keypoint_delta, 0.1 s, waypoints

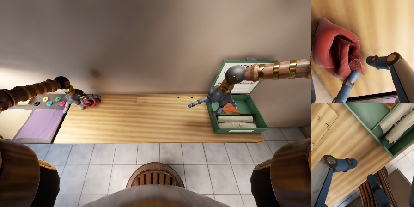R 367 662 413, 0 100 0, 0 0 -100, 39, tips 0 -29 179, 146 0 157, 0 30 179, -146 0 158. L -602 843 546, -2 100 4, 50 5 -86, 33, tips 0 26 179, 144 0 159, 0 -26 179, -141 0 162. Base. Head 0 56. Camera 871, 0 83 56, 100 0 0

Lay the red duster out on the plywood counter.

R500500500500499495500499504t500500500i500500500m500500500r500500500 L501504500497500504501501496t500499500i502500498m500500500r497500497 B500500500 E502499
